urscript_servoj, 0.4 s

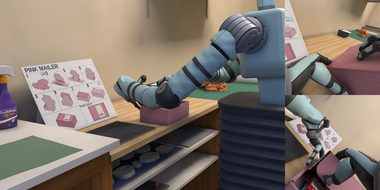R joints 51 22 -69 116 20 -112 113, 457 29 887, 48 6 -88, 87 10 48, 44, tips 13 12 104, 18 69 105, 4 69 105. L joints 43 28 -29 73 107 -76 32, 517 60 825, -50 -61 -62, -85 49 19, 81, tips 15 10 103, 17 -83 106, 3 -83 105. Torso joints 240. Base. Camera -341 1462 1196, 52 -83 -19, -85 -53 0
servoj([0.8845, 0.3753, -1.1990, 2.0184, 0.3411, -1.9506, 1.9808]) # right
rq_move(116) # right
set_thumb([0.013, 0.012, 0.104]) # right
set_index([0.018, 0.069, 0.105]) # right
set_middle([0.004, 0.069, 0.105]) # right
servoj([0.7492, 0.4898, -0.5028, 1.2727, 1.8651, -1.3209, 0.5545]) # left
rq_move(0) # left
set_thumb([0.015, 0.010, 0.103]) # left
set_index([0.017, -0.083, 0.106]) # left
set_middle([0.003, -0.083, 0.105]) # left
set_torso([0.240])
set_base([0.000, 0.000, 0.0000])

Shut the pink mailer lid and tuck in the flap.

servoj([0.8409, 0.3921, -1.3643, 1.9738, 0.0275, -1.8886, 2.1049]) # right
rq_move(171) # right
set_thumb([0.013, 0.017, 0.104]) # right
set_index([0.018, 0.061, 0.104]) # right
set_middle([0.004, 0.066, 0.105]) # right
servoj([0.7472, 0.4888, -0.5021, 1.2739, 1.8626, -1.3181, 0.5512]) # left
rq_move(46) # left
set_thumb([0.012, 0.006, 0.105]) # left
set_index([0.017, -0.084, 0.105]) # left
set_middle([0.003, -0.082, 0.105]) # left
